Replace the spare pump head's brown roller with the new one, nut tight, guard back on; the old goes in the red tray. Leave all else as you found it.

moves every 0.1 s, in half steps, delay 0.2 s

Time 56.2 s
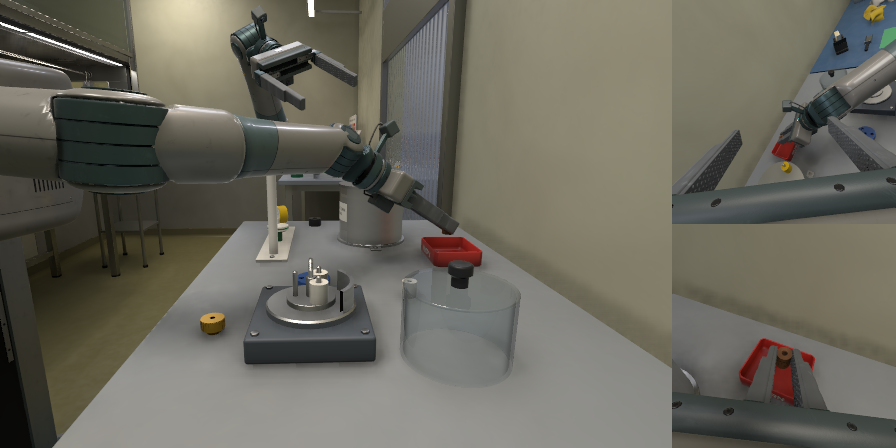C513 R556544430581554524529500404020e442503352 L498481447568544442427537442128e450515541

hold
hold
R507520502
R515542506
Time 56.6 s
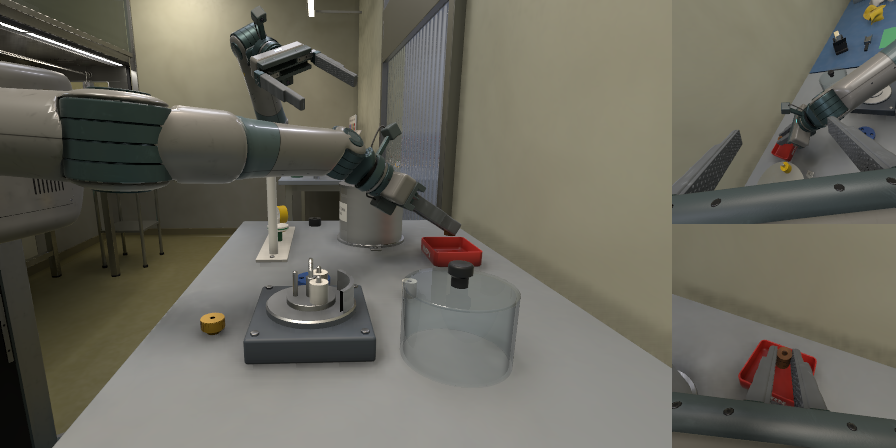C513 R557545430581553524529500404020e442503352 L498482447568544442427537442128e451516540

R515554506500498500500
R510544502502498499500
R503532500
R499522498
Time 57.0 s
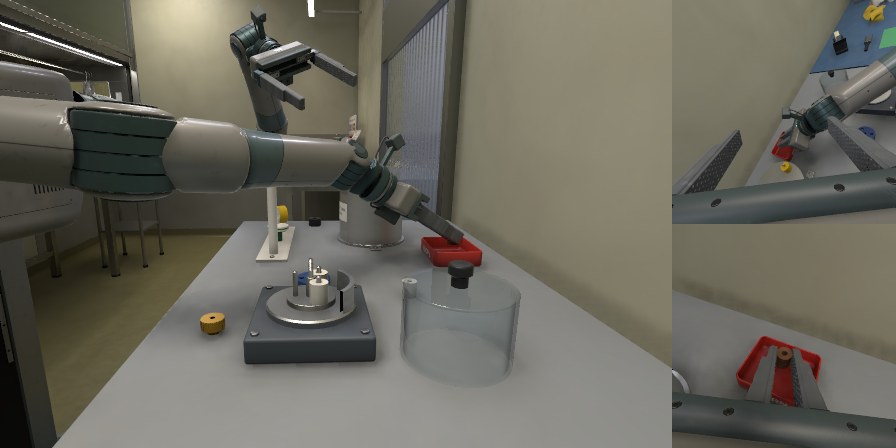C513 R559551431581554525529500404020e442506356 L497482447568544442427537442128e451516541

R496514498
R496506498500500500513
hold
hold
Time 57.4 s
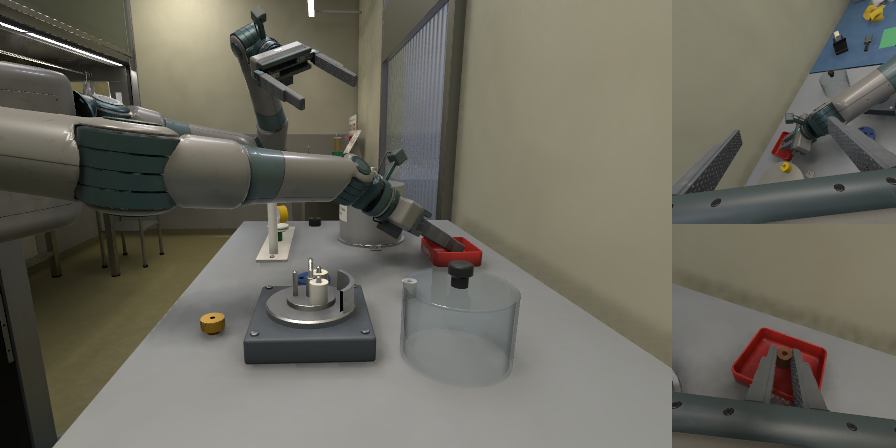C513 R560556431581553526530500405021e442510357 L497481447568544442427537442128e451516541

R497496500
hold
hold
hold
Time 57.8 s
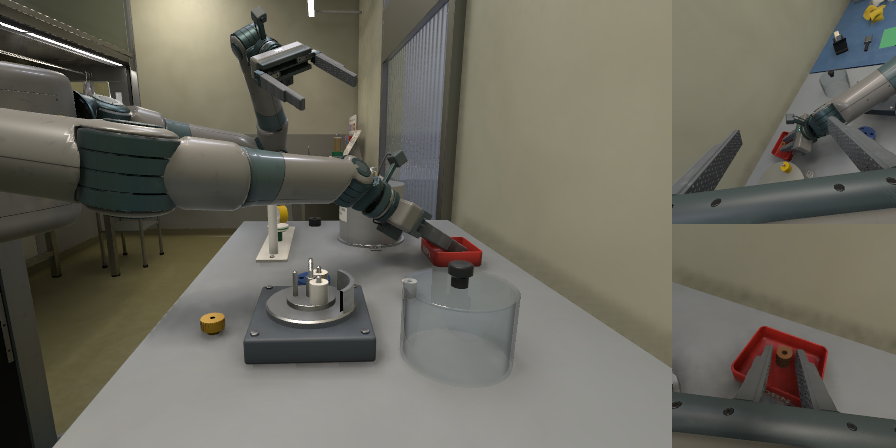C513 R560557431581553526530500405033e442510357 L498482447568544442427537442128e451516541

hold
hold
R496496498
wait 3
R495460494500502500500
R489428486501506502500
R466420458500516503500
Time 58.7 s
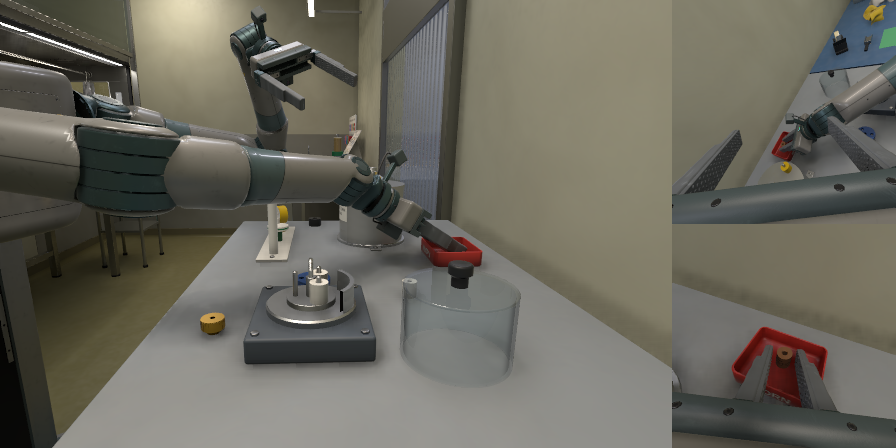C513 R560556431581553525530500405033e442510357 L497481447568544442427537442128e451516541

R437444427499526506503e498460432
R420474403499532508500
R414490392499536508504
R410508390499536508500
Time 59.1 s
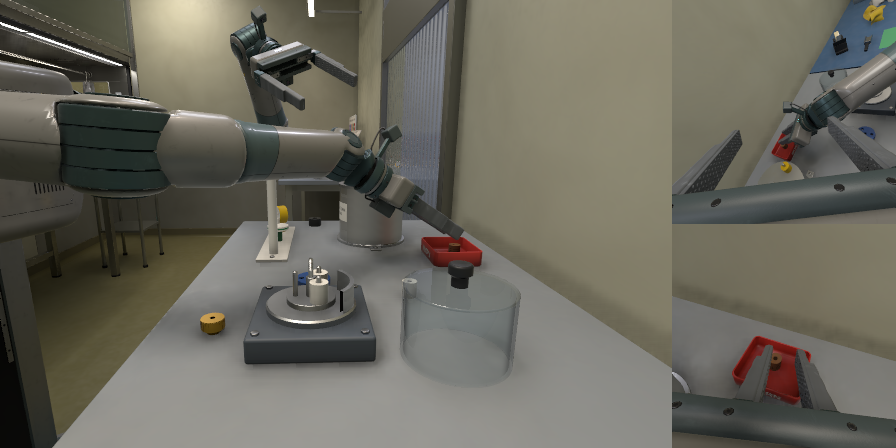C513 R555545425582555519522500402033e442503350 L497482447568544442427537442128e451516541

R410512390499536508500
R407518390500536510500e479504427
R411520392499536508500e480502438
R417520402499532508500e481502446
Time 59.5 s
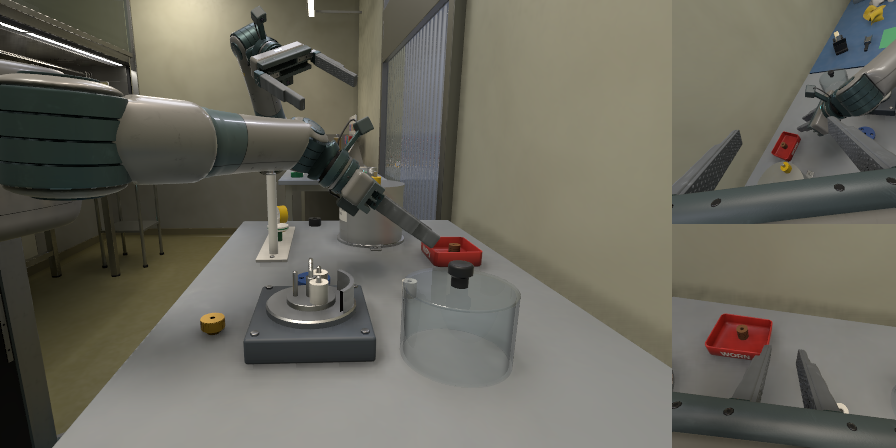C513 R539545406581558501501501400037e439502334 L498482447568544442427537442128e450515541

R431518419498528507503
R455512449499518506500
R477508475
hold
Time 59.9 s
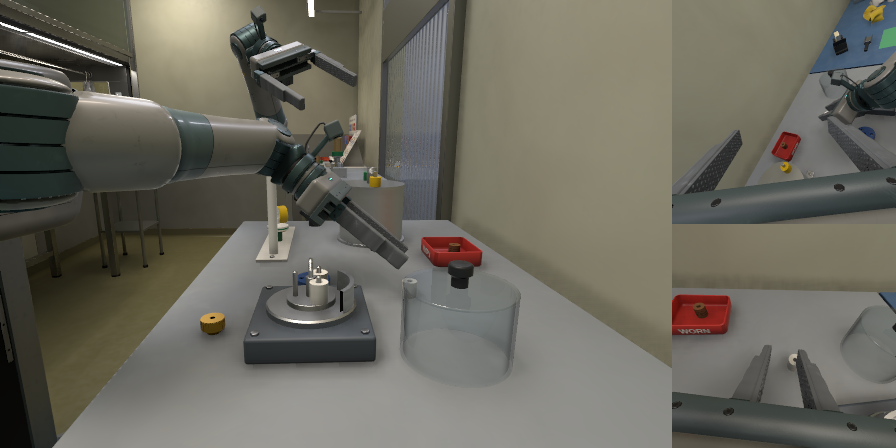C513 R525548389577562486481501402040e435502322 L497482447568544442427537442128e450516541

hold
hold
R499498498
hold
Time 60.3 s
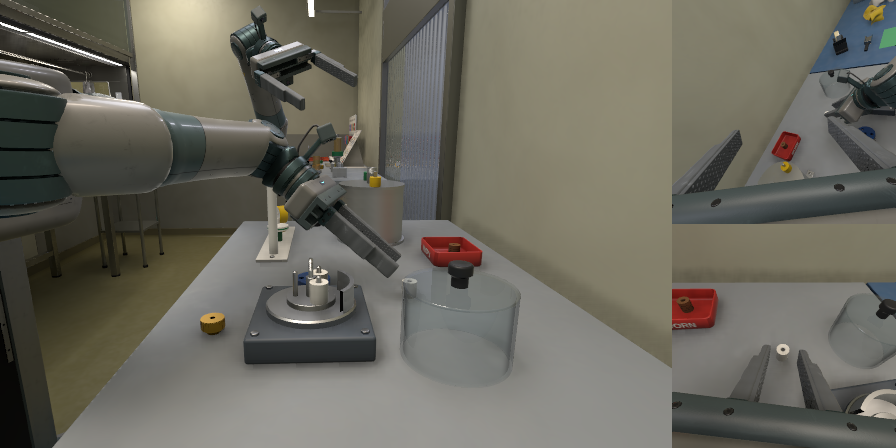C513 R522549386576563482477500403040e434503321 L498482447568544442427537442128e450516541

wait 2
R513518497500500500497
R528536493500500500496
R533546493
R528536493
R515522496
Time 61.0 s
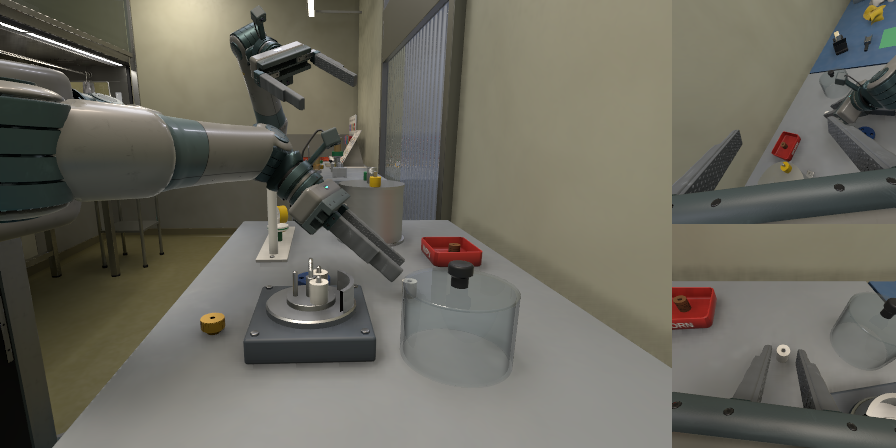C513 R525552385576563482477500403036e434504322 L497481447568544442427537442128e450515541

hold
hold
R497498500502502499463
hold
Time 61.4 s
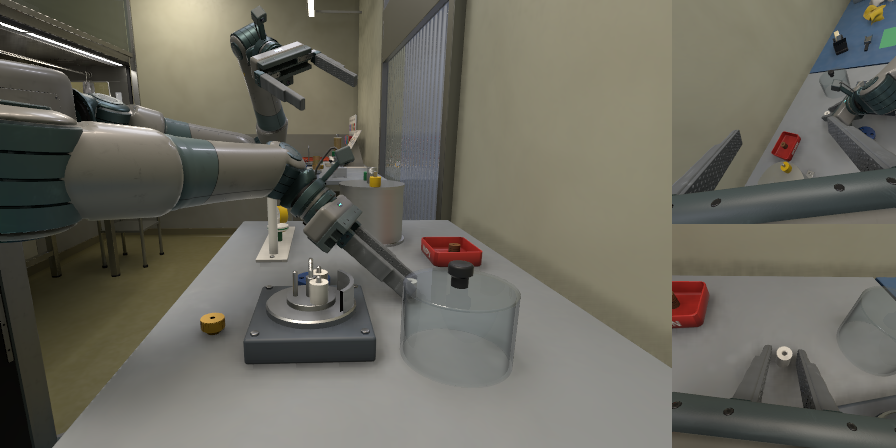C513 R529557384576563482477500403036e435508323 L498482447568544442427537442128e450515541

hold
hold
hold
hold
R496464498500498500500
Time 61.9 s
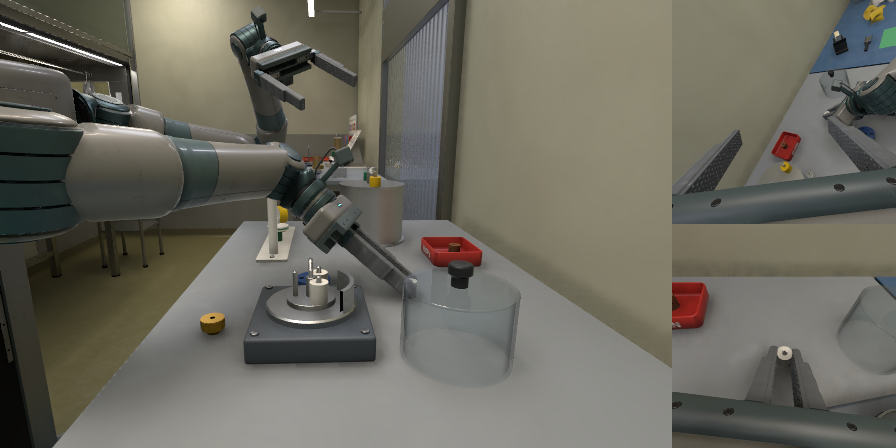C513 R529557385576563482476501403020e435508324 L497481447568544442427537442128e450515541

R491428495500494500500e500456487
R477398485500492500500e489434462
R460392473500488500500
R444398460500486500500
R433406454500486500500
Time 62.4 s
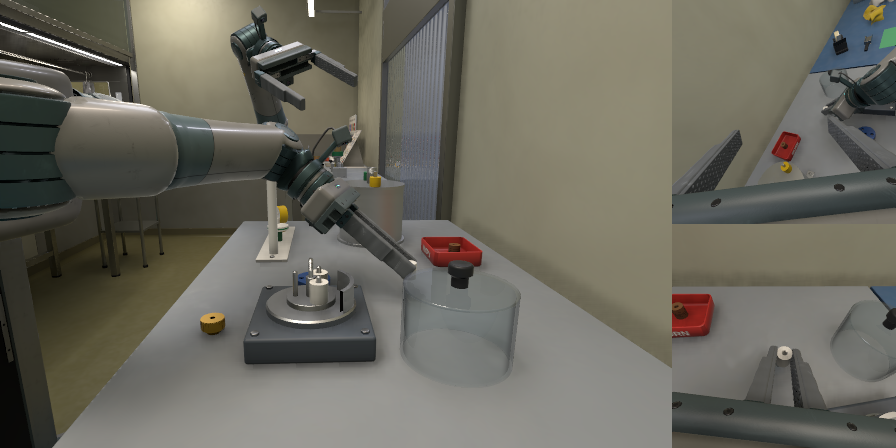C513 R527548384576563484479500402020e434501321 L498482447568544442427537442128e450515541

R424416449500486500500
R419426445500486500500
R411436442500486500500
R407448437500486503500e428468409
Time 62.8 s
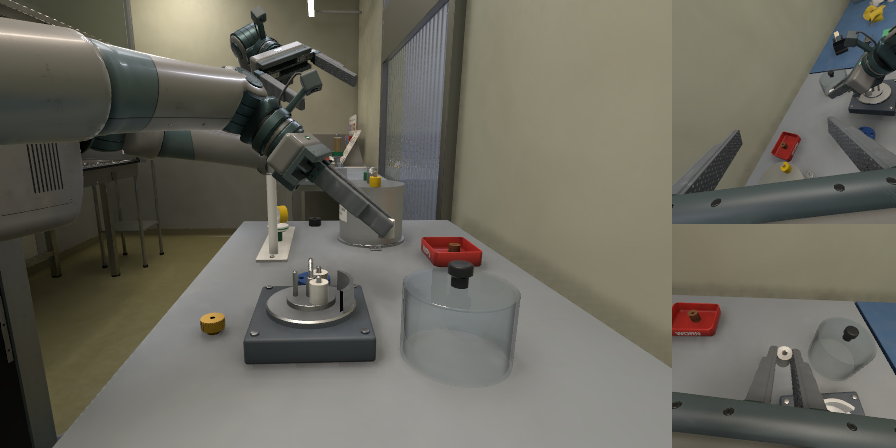C513 R517531377578562491488500401020e427492306 L497481447568544442427537443128e450516541

R403466435500488503500e421478407
R404490437501488502500e416494411
R420534447500486500500
R440570459500488500500
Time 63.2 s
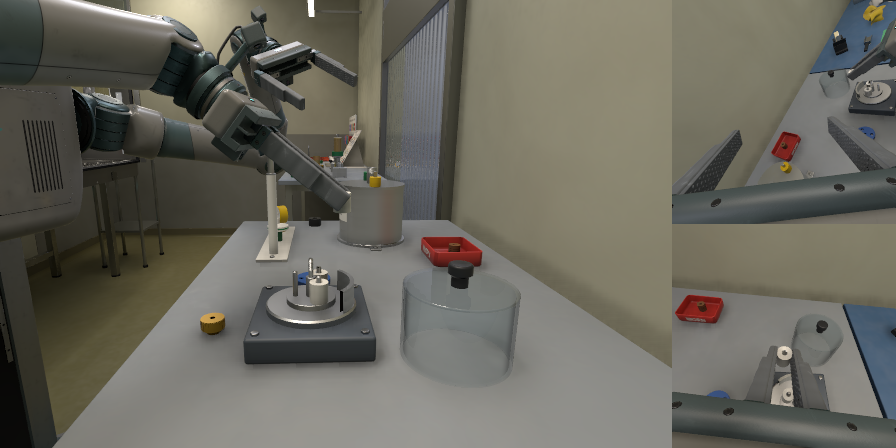C513 R501521366578563497496500400020e415486290 L497481447568544442427537442128e450516541

R465586477
R484578490500496500500
R494550499
hold
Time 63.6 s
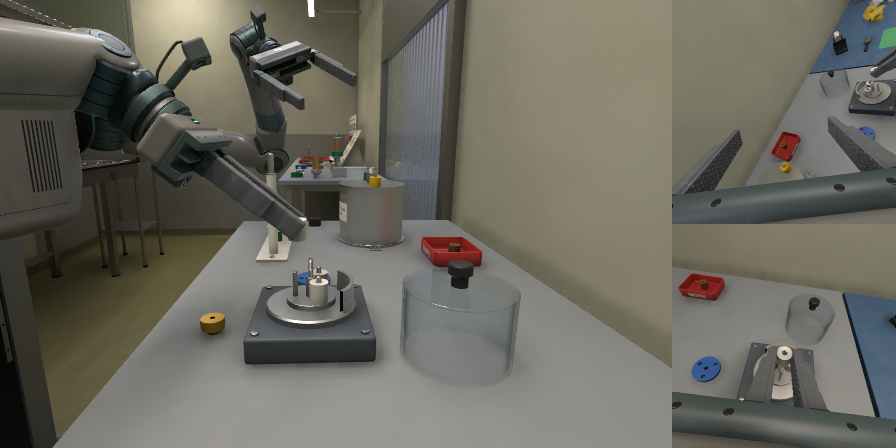C513 R489530358578562503504500400020e403493279 L497481447568544442427537443128e450516541

hold
hold
hold
hold
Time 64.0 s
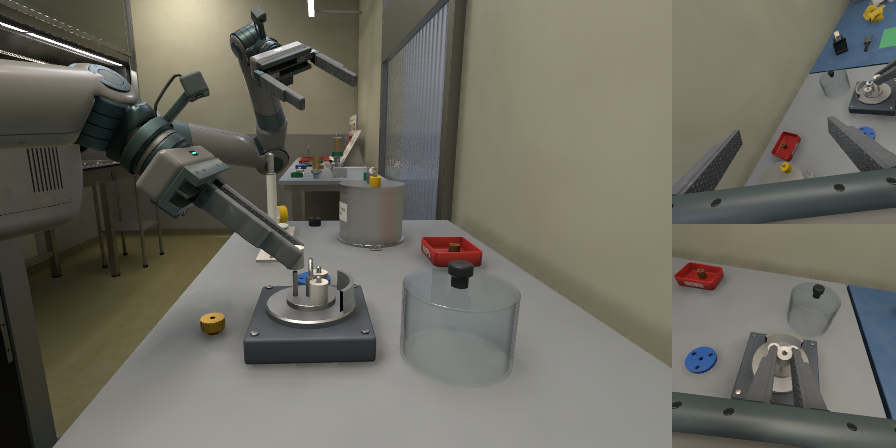C513 R489537358578562503504500400020e402497278 L497481447568544442427537442128e450516541

hold
hold
R500498500
hold
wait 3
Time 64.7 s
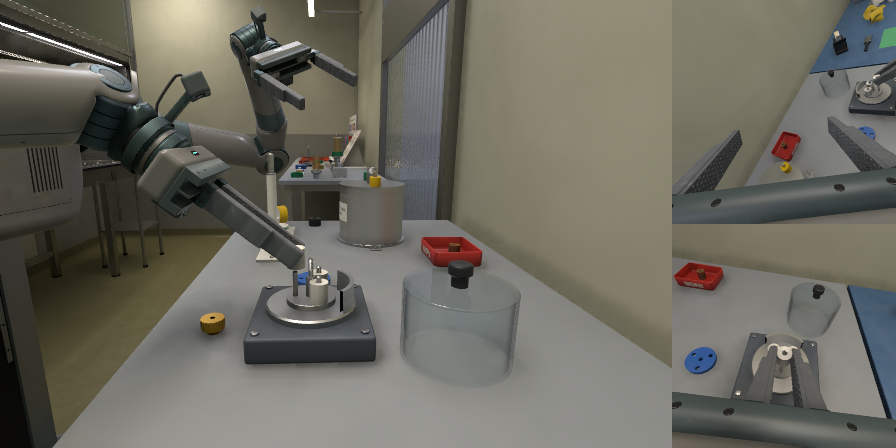C513 R489537358578563503504500400020e402497278 L497481447568544442427537442128e450516541

R496502501
R494506499500500503500
R494510499e501500502
R496510498e500502500
R497510500e500506500
R497512500e500510500
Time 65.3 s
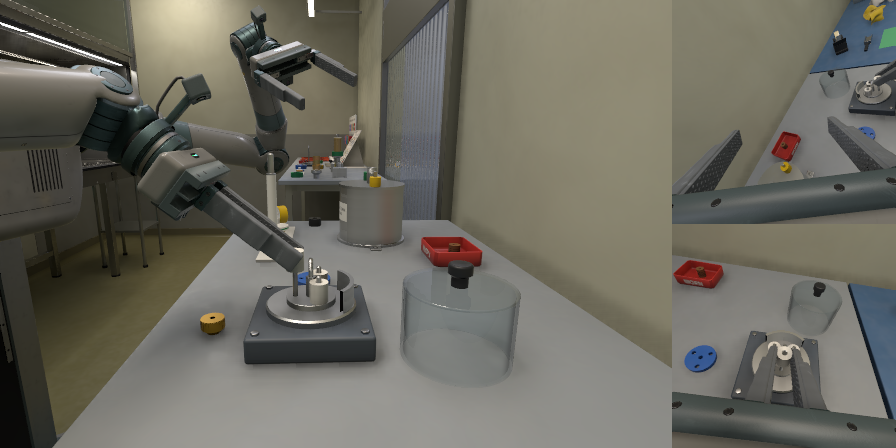C513 R489538358577563503504500400020e402498278 L497481447568544442427537442128e450515541

R499512498e500508500
R497512500e500510500
R497512500e500512500
R497512500e500510500
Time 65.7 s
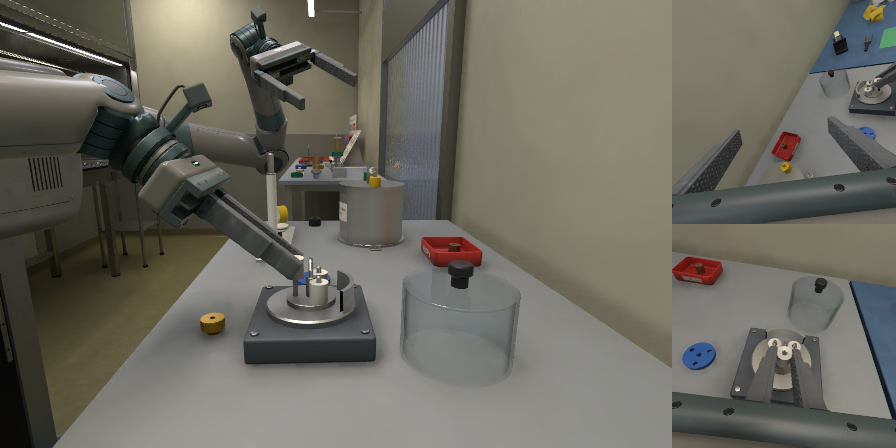C513 R488540358577564503504500400020e402499278 L497481447568544442427537442128e450515541

R497512500e500512500
R499512498e499508498
R497512500
R497512500
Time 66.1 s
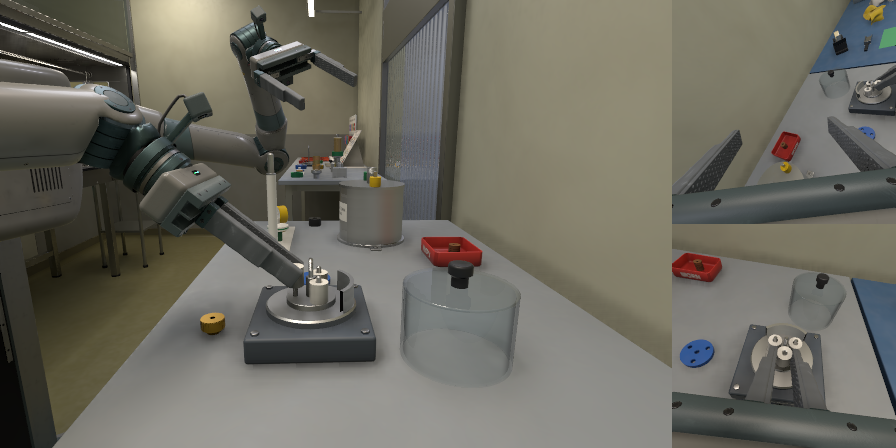C513 R488543358577564503504500400020e402500278 L497481447568544442427537442128e450516541

R497512500
R497510500
hold
hold
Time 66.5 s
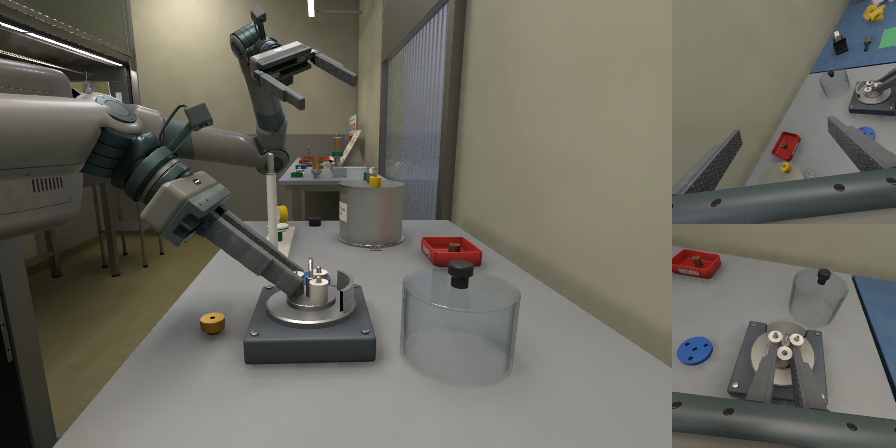C513 R488545358577564503504500400020e402502278 L497481447568544442427537442128e450516541

R497500500500500500516
hold
hold
R500496500
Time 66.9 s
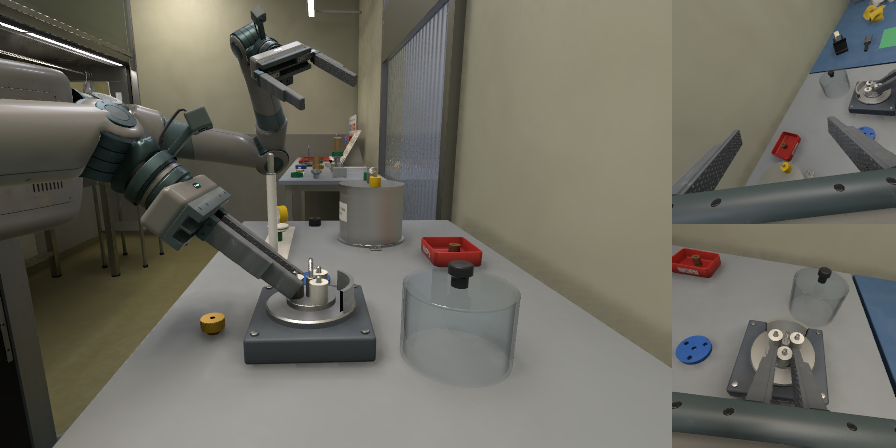C513 R488546358577563503504500400020e402502278 L497481447568544442427537442128e450516541

hold
hold
R497496500
R497472500
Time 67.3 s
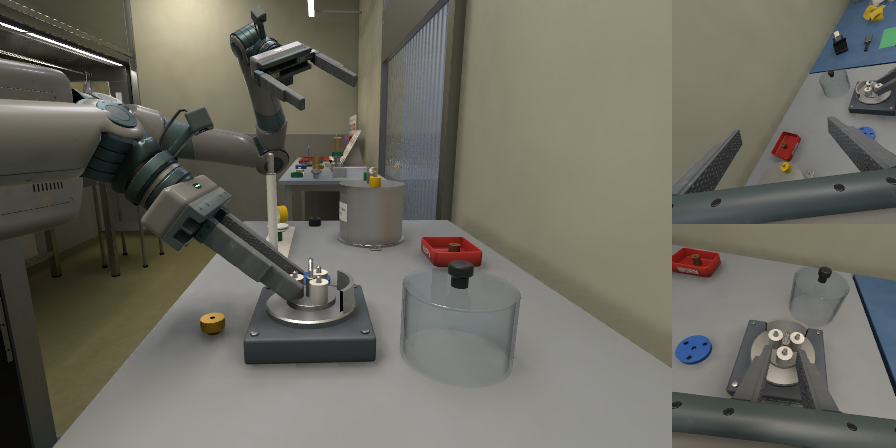C513 R489546358577563503504500400036e402502278 L497481447568544442427537442128e450516541

R497442500
R498426517500498500500e514452507
R497432541500496500509e529454523
R497466572500494500500e551474546
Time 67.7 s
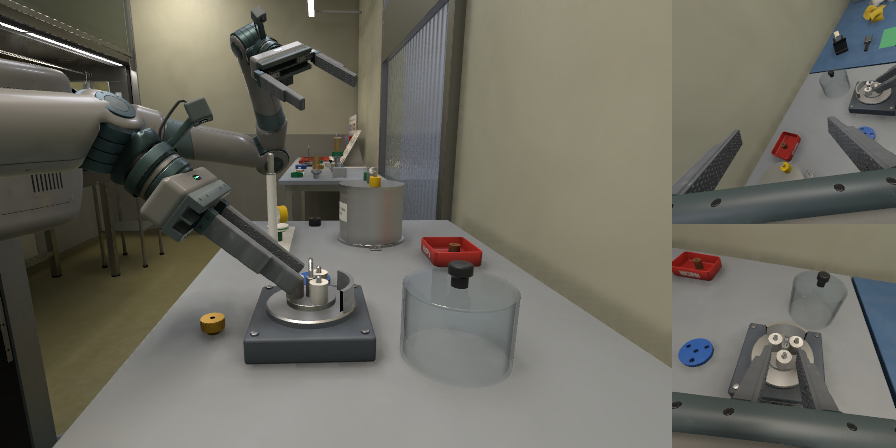C513 R489542358577563503504500400036e402500278 L498482447568544442427537442128e450516541

R498504592500494500515e566500562
R497540603500494503500
R498552605500494503514
R496558602501494502500
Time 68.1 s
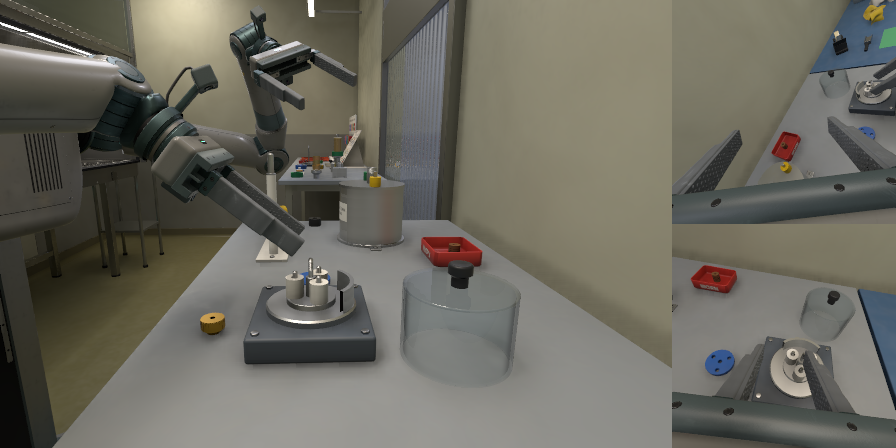C513 R488535369577564506507500400060e410495285 L497482447568544442427537442128e450516541

R496560599500494500500e558546580
R496556589500494500500e547540570
R494548575500494500500
R495532548
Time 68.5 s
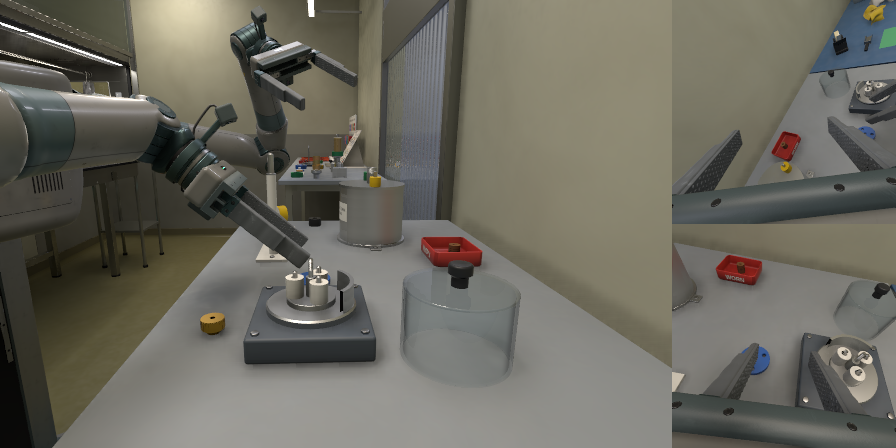C513 R488545387576565508511500401074e422502299 L498482447568544442427537442128e450516541

hold
hold
hold
hold
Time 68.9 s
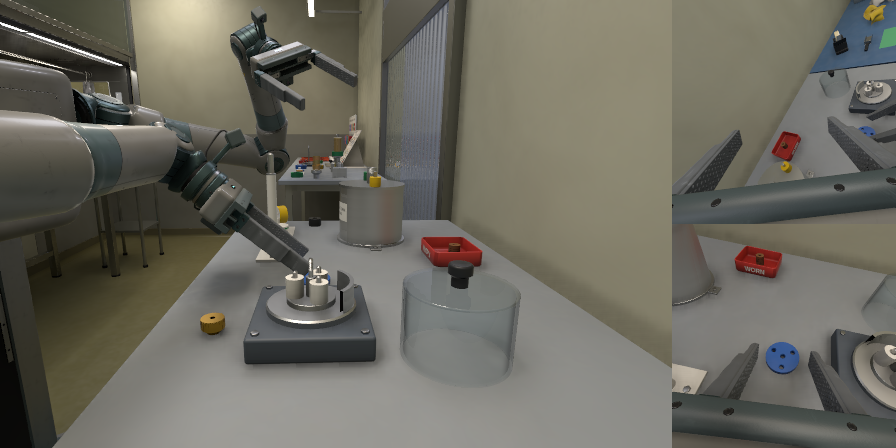C513 R488552398575565510513500401074e427507307 L498482447568544442427537442128e450516541

R508512501
R520526502500500500497
R525534502
R521528501
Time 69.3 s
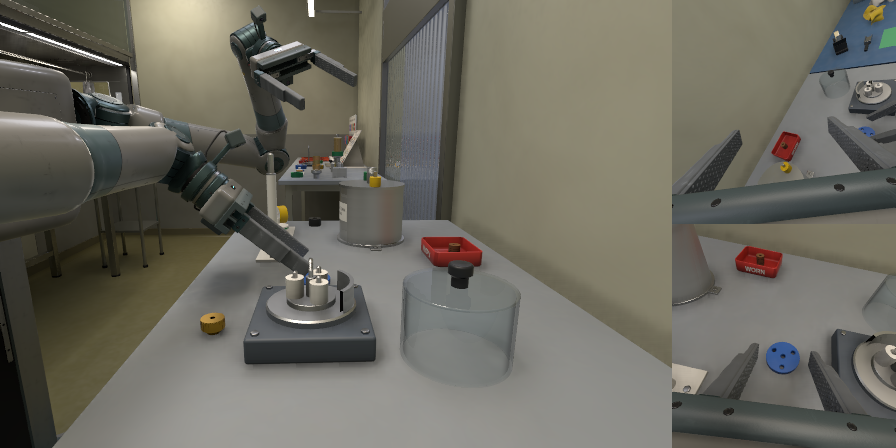C513 R489552398576565510513500401074e427507307 L497481447568544442427537442128e450516541

R513516500
hold
hold
R497498500500500500460
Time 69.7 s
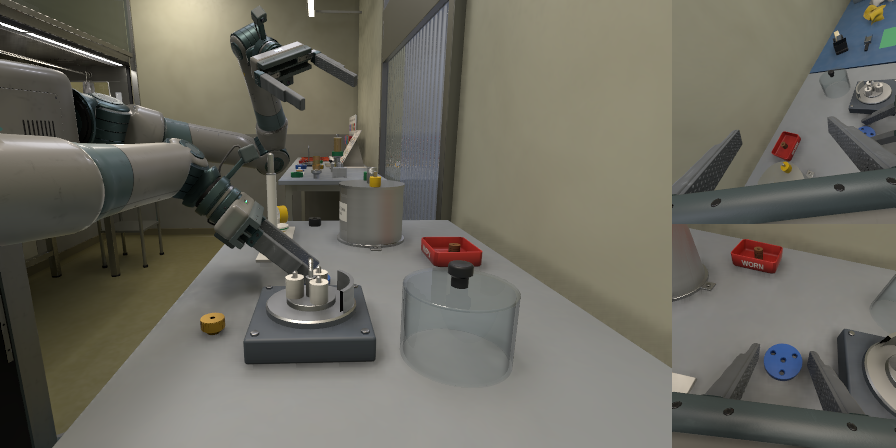C513 R493558398575565510513500401071e427511308 L498482447568544442427537442128e450516541

R497498500500500500460
R497498500500500500460
R499498498500500500490
R499498498500500500490
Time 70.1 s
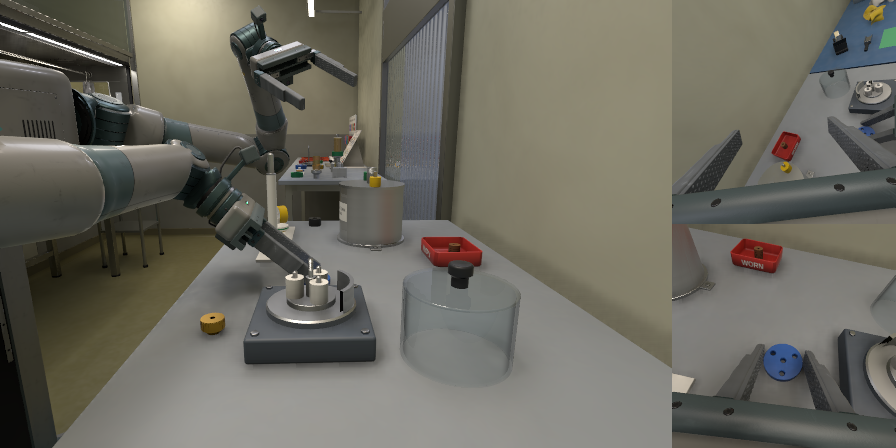C513 R493558398575565510513500401056e427511308 L497481447568544442427537442128e450516541

R499498498500500500490
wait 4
R498466491e501472494
R498434478500502500500e497452484
R500408459502504499500e486438465
R499408439500504500500e476438455
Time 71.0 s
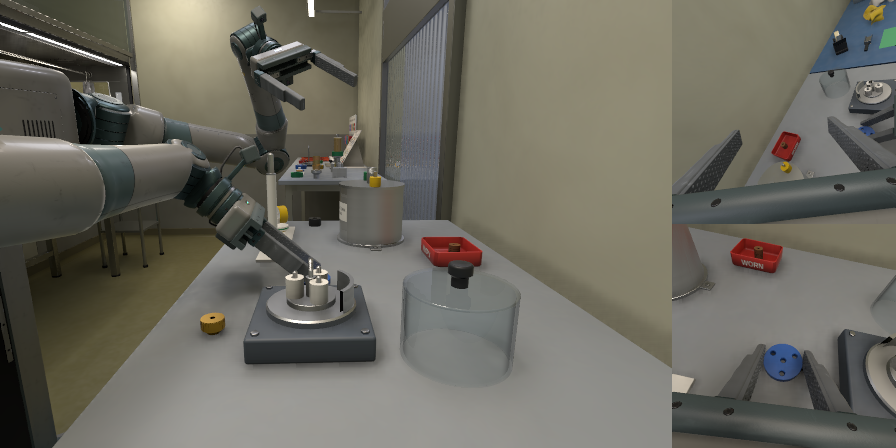C513 R493557398575565510513500401055e427510308 L498482447568544442427537442128e450516541

R501414419500506500500e463442440
R502424408e454450432
R504434401500506500500e445460426
R503444397e440466430
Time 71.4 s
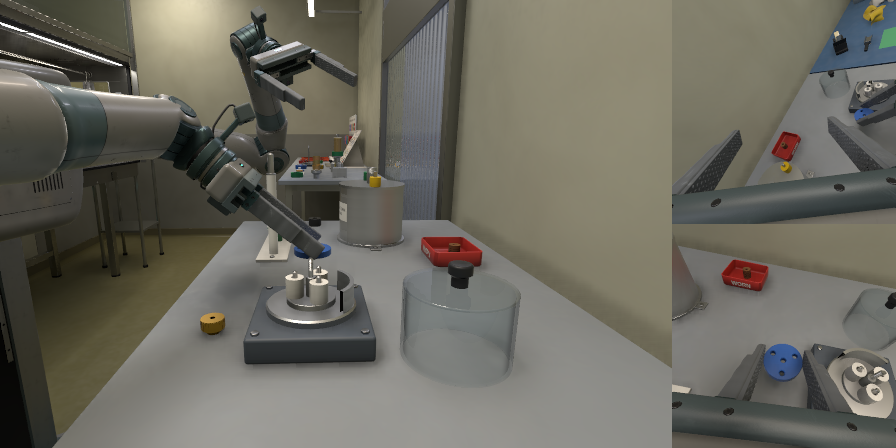C513 R493541389576565508511500401055e423499301 L497481447568544442427537442128e450516541

R502454392500506500500e433476425
R502468392e433484434
R501496413500504500500
R500522443
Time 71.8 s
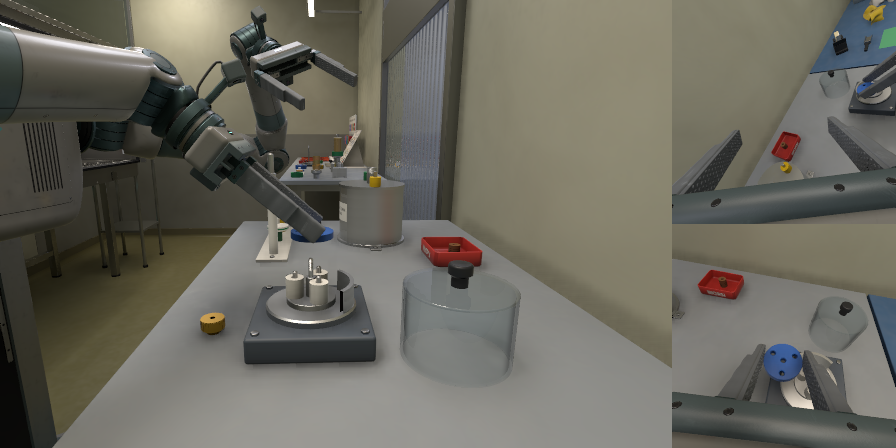C513 R494531371576565506508500400055e413492288 L497482447568544442427537442128e450516541

R500524474499502498500
hold
hold
hold
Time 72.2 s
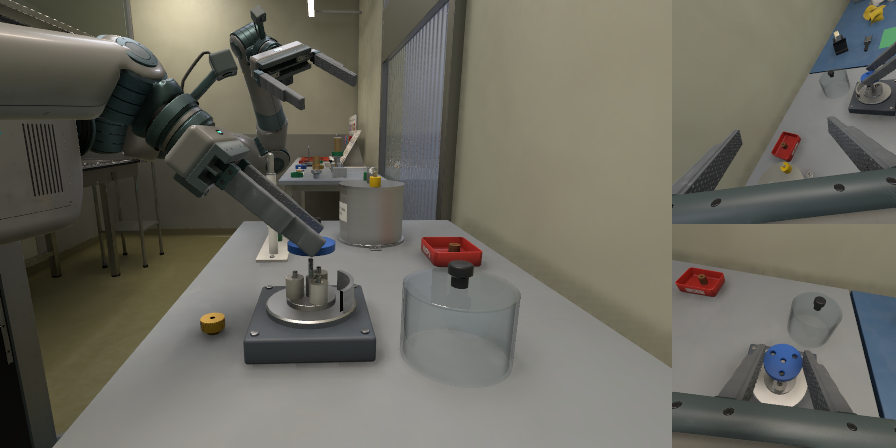C513 R495533358576565505506500400055e405493280 L497481447568544442427537443128e451516540

hold
hold
R496502498502502499500
R496506498
R496510498
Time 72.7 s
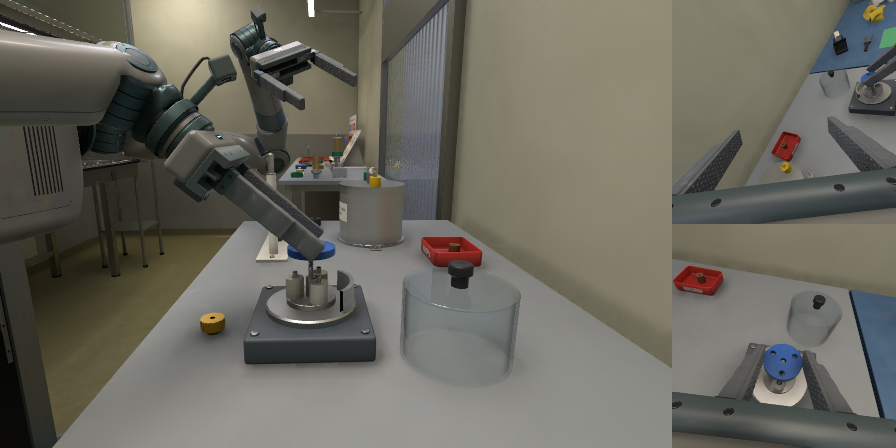C513 R495533358576565504506499400055e405494280 L497481447568544442427537442128e451516541

R499510498
R499510498
R497512500
R497512500
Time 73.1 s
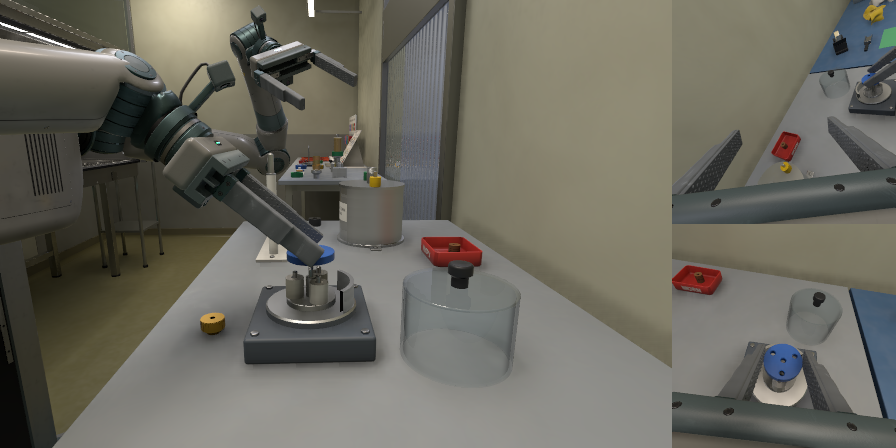C513 R495535358576565504505500400055e405495280 L497481447568544442427537442128e451516541

R497512500
R497512500
R497512500
R497512500
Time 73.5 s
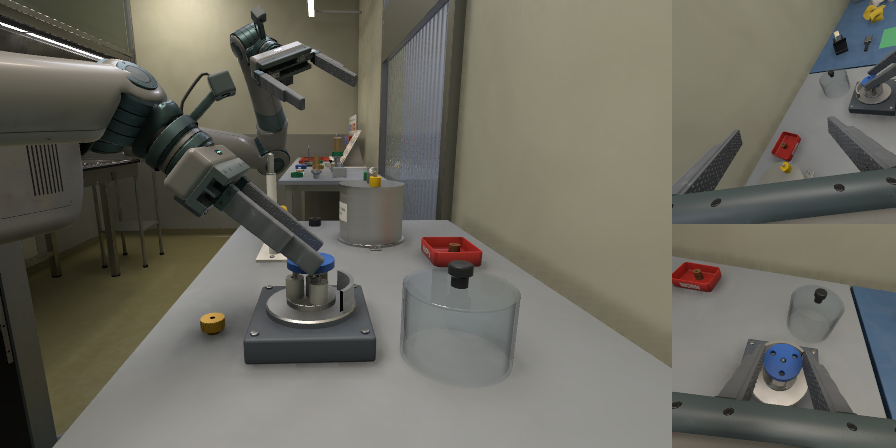C513 R495537358576565504505500400055e405497280 L497481447568544442427537442128e451516541

R499510498
R499508498
hold
R497500500
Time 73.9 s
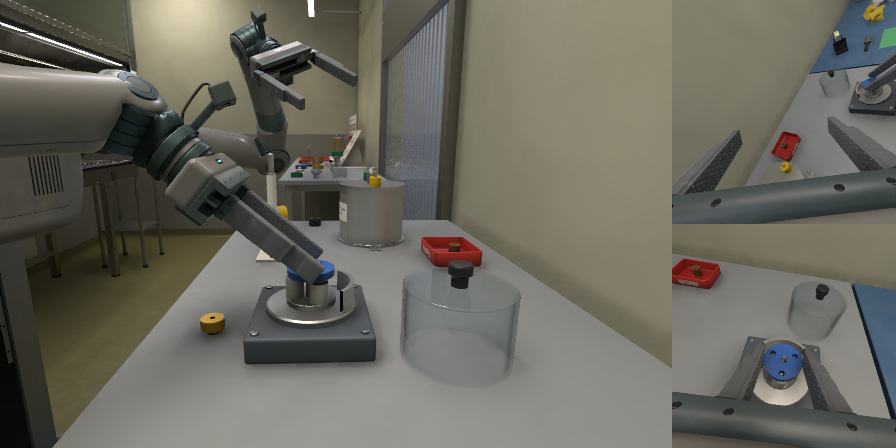C513 R495540358576565504505500400055e405499280 L497481447568544442427537442128e451516541

hold
hold
R497500500501500502516
hold
hold
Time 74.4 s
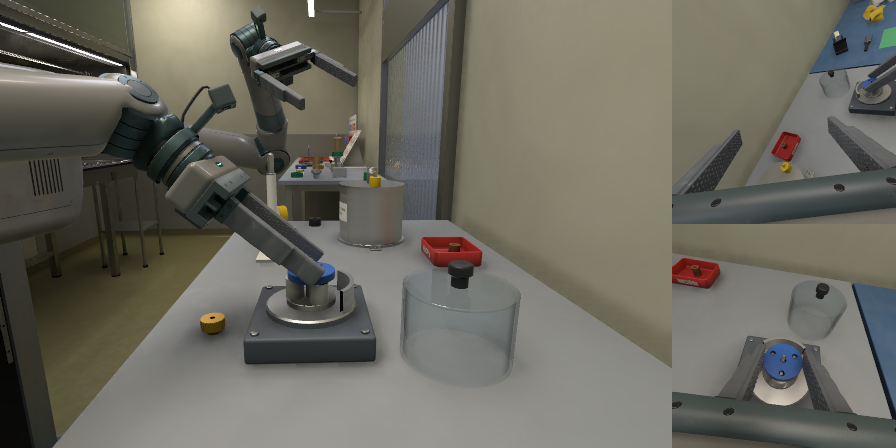C513 R495540358576564504505500400055e405499280 L497481447568544442427537442128e451516541

hold
R497496500
hold
R496492498500498503500
R489484499496494511500
R479474499494488521500
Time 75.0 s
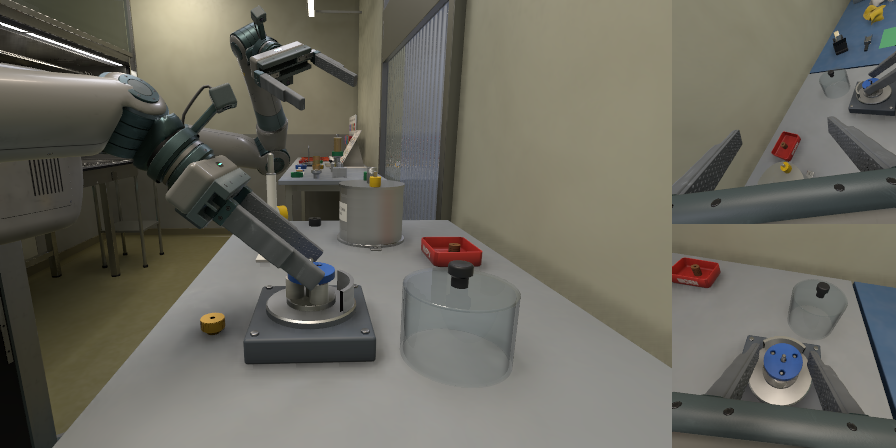C513 R495540358576565504505501400071e405499280 L497481447568544442427537442128e451516541

R463474502491484530500e501436504
R450480499490482535494
R440492500488482536500
R436500498489480537495
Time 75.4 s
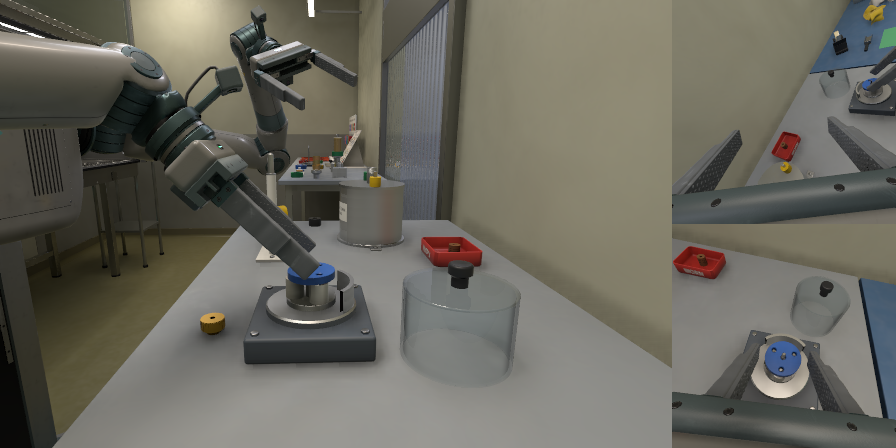C513 R492537358568573506511498401071e404492280 L497481447568544442427537442128e451516540

R435510499491480536500
R436516498491480536494
R438522497491480536500
R441526497489480537494
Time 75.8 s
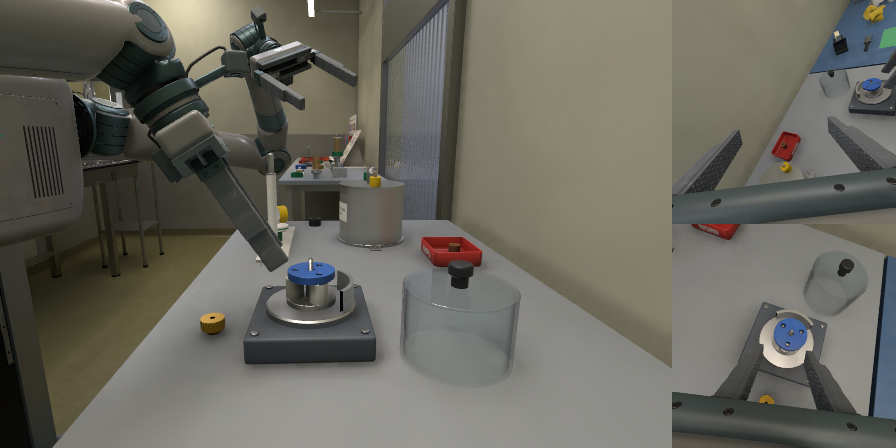C513 R481537358550587508524495403060e404485280 L497481447568544442427537442128e451516540

R442534496489482537500
R448538496488482536497e522498518
R453542497488480536500e529500526
R461544496490480535500
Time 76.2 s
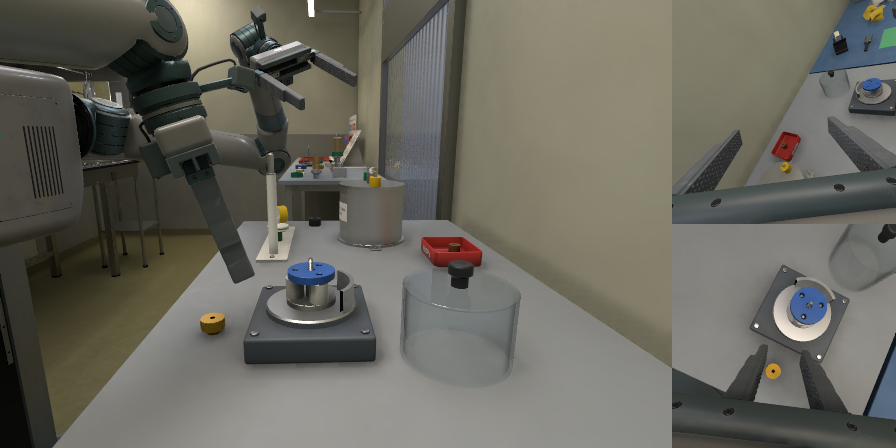C513 R471542358528596507536496407048e405483282 L497481447568544442427537442128e451516540

R469542497490484532500
R481534495492488525500
R490518498
hold
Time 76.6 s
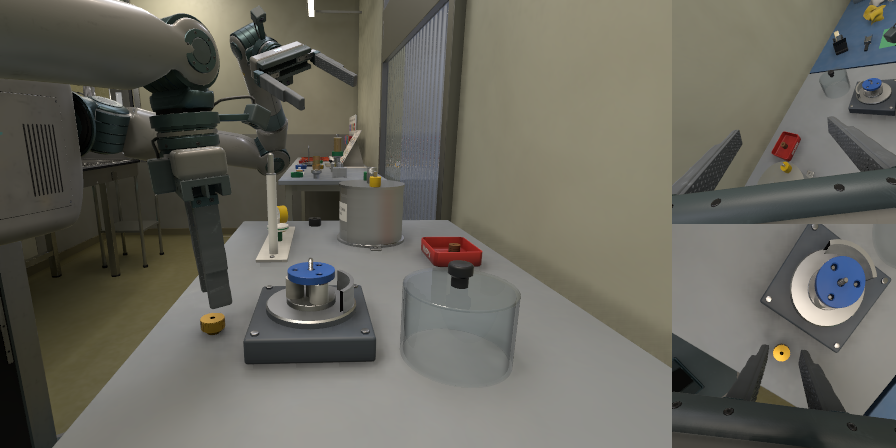C513 R463550357506600502548499412045e410484286 L497482447568544442427537442128e451516540

hold
R497498500500500500500
hold
R499504498
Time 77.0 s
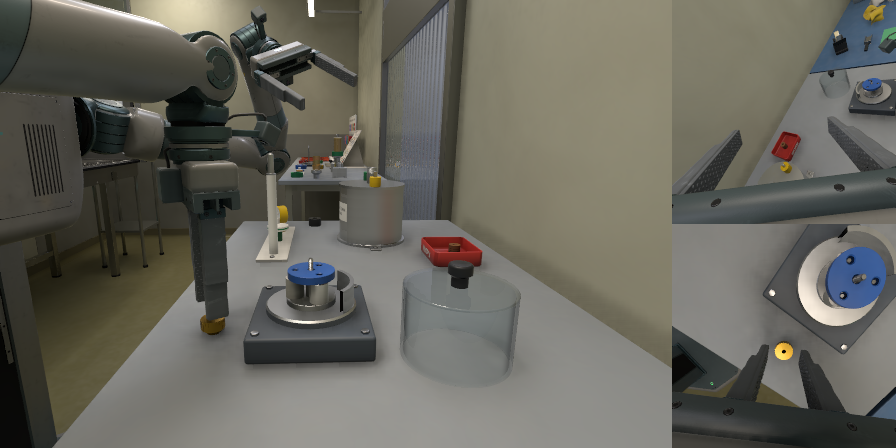C513 R462553357500600500550500413045e412485288 L497481447568544442427537442128e451516540

R499518498
R499532498500498500497
R497536500
R497530500
